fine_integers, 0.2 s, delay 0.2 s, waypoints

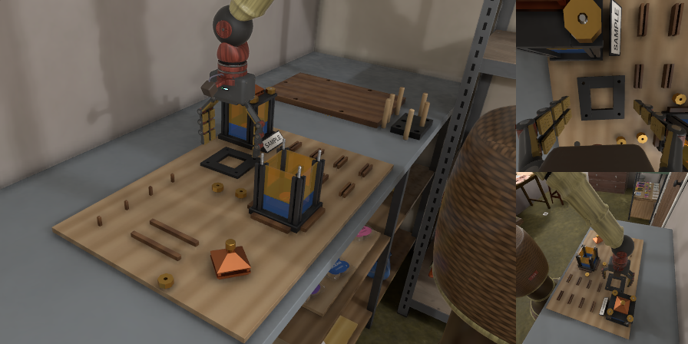R 651 186 57, -1 -1 -100, -98 -19 1, 122. Camera -21 871 546, 56 -66 -50, -74 -67 5
65072,18567,5730,24146,-19972,-25,12201

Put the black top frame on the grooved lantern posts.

65042,18540,3968,24180,-19943,-19,12199
